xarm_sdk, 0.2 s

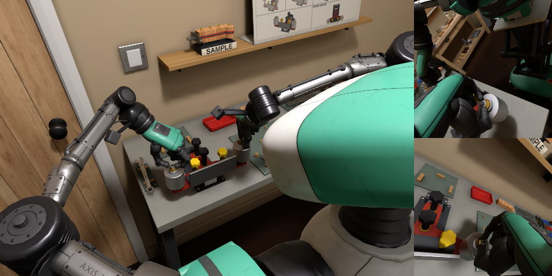R 471 -89 132, 2 1 -100, 93 -37 1, 4, tips 18 33 106, 18 61 108, 7 43 74, -10 41 66, -21 39 59. L 478 132 133, 0 -2 -100, 59 81 -1, 5, tips 18 -32 106, 18 -61 108, 6 -43 74, -10 -40 66, -21 -39 60. Base. Camera -24 263 627, 71 -34 -62, -46 -88 -5
right.set_servo_cartesian([471.3, -89.5, 132.0, 179.4, -1.1, 68.0])
right.set_gripper_position(35)
right.move_thumb(17.6, 33.0, 106.5)
right.move_index(17.9, 60.9, 108.3)
right.move_middle(6.6, 43.1, 74.0)
right.move_ring(-9.7, 40.5, 66.1)
right.move_little(-21.0, 39.2, 59.3)
left.set_servo_cartesian([478.1, 131.6, 133.5, -179.4, 0.8, 144.0])
left.set_gripper_position(41)
left.move_thumb(17.8, -32.4, 105.8)
left.move_index(18.0, -60.9, 107.8)
left.move_middle(6.1, -43.3, 74.2)
left.move_ring(-10.4, -39.9, 66.3)
left.move_little(-21.3, -39.5, 59.7)
base.move(0.0, 0.0, 0.0)

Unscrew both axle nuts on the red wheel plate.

right.set_servo_cartesian([470.8, -89.4, 131.5, 179.4, -0.4, 63.1])
right.set_gripper_position(21)
right.move_thumb(17.6, 34.0, 106.4)
right.move_index(17.9, 60.9, 107.3)
right.move_middle(6.6, 43.1, 74.2)
right.move_ring(-9.7, 40.5, 66.3)
right.move_little(-20.7, 39.2, 59.2)
left.set_servo_cartesian([478.1, 131.0, 132.9, -179.6, 0.9, 139.1])
left.set_gripper_position(30)
left.move_thumb(17.8, -34.3, 105.9)
left.move_index(18.0, -61.9, 107.8)
left.move_middle(5.8, -43.5, 73.6)
left.move_ring(-10.5, -39.9, 66.2)
left.move_little(-20.9, -39.5, 59.8)
